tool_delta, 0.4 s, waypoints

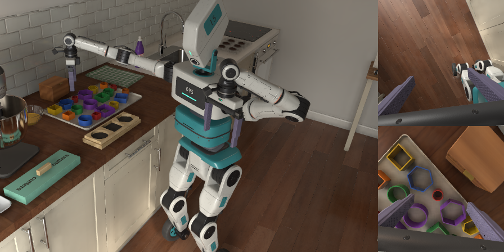R -589 905 1969, 0 100 0, -19 0 98, 128. L 172 707 1182, 0 100 0, -66 0 75, 128. Base. Camera 1017, 4 50 87, 100 -8 0

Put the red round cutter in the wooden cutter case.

R499498512500500500460
